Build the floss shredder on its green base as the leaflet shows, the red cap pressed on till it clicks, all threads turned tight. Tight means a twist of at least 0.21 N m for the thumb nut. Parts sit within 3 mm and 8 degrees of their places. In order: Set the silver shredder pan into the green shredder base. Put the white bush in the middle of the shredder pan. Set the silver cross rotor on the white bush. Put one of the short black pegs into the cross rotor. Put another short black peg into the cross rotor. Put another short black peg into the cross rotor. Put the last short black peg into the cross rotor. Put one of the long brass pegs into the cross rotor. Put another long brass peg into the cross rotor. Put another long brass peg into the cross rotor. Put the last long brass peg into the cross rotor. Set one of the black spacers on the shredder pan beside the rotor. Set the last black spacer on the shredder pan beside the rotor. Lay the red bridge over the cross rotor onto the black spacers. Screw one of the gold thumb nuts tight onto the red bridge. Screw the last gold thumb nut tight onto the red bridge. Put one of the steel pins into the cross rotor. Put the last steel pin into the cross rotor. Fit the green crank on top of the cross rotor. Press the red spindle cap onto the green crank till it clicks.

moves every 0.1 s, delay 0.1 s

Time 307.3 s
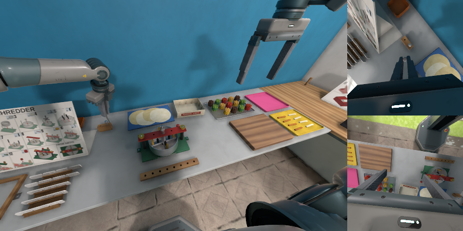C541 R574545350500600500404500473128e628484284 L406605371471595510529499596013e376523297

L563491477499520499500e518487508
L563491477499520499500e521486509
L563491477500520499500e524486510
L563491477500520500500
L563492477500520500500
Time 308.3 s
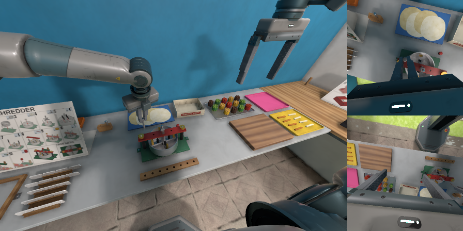C541 R574545350500600500404500473128e628484284 L463597351482595524580500560013e398512306

L520499491500507500500
hold
hold
hold
hold
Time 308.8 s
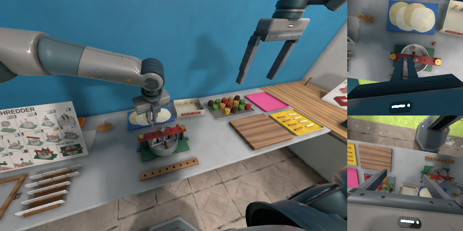C541 R574545350500600500404500473128e627484284 L472596348485595526586500551013e403512308

hold
hold
hold
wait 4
L499506498
L498510498e499503501
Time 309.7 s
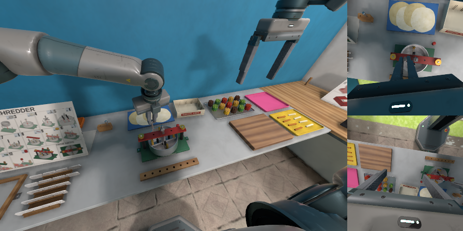C541 R574545350500600500404500473128e628484284 L472596348485595525586500551013e403512308

L498513498500500499500e499505502
L499511499
L499511499
L499511499
L499511498
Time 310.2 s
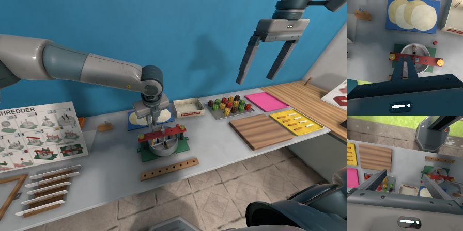C541 R574546350500600500404500473128e628484284 L472601348485596525586499551013e403514309

L500510498
L500509498
L500508499
hold
hold
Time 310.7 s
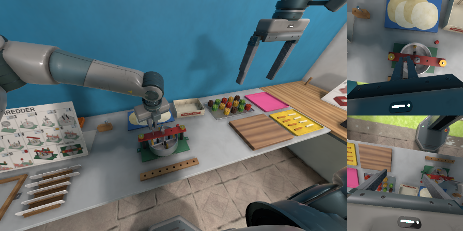C541 R574546350500600500404500473128e628484284 L472606347485596525586500551013e403517310

hold
L499506499
L499512499
L499522499
L500528498
L500527498
